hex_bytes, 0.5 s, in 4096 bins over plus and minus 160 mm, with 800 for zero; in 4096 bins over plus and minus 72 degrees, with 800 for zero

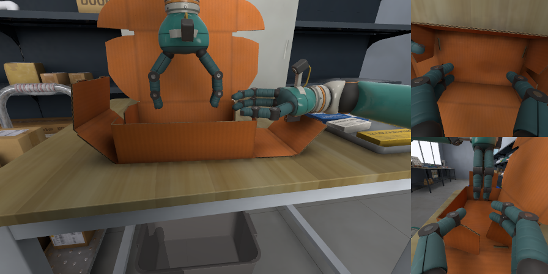R 78 87 393, -99 6 -11, -12 -12 99, 43, tips 0 -33 145, 12 29 146, -12 26 146. L -37 72 383, 2 100 2, -99 2 -12, 96, tips 0 59 146, 12 -54 146, -12 -55 146. Base. Head -6 22. Camera 175, 0 37 93, 100 0 0

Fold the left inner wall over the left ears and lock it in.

800800800800800800A728007E280080080080080080C8027DC9784CE93B79634E7978007647FF8008907FB8008917FB800800800800800
